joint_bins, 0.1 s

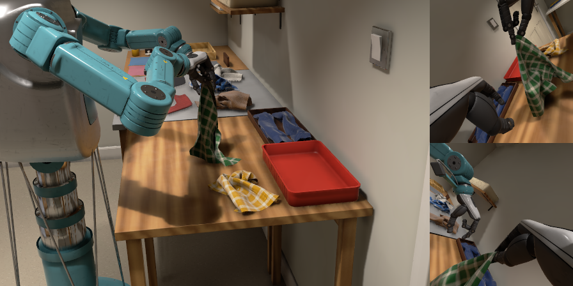R joints 61 35 -74 124 4 -51 62, 487 13 250, 48 38 -79, 62 48 61, 0, tips 15 39 125, 16 52 126, 6 45 63. L joints 53 54 -56 114 54 -49 17, 509 173 173, 17 -13 -98, -77 60 -21, 21, tips 15 -22 124, 15 -72 125, 6 -44 74. Torso joints 343. Base. Camera 228 -1392 603, 18 91 -37, 98 -20 -3

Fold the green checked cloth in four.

133 129 130 132 134 122 128 1 128 128 128 128 128 128 128 128 128 124 131 129 133 122 132 133 55 128 128 128 128 128 128 128 128 128 128 128 128 128
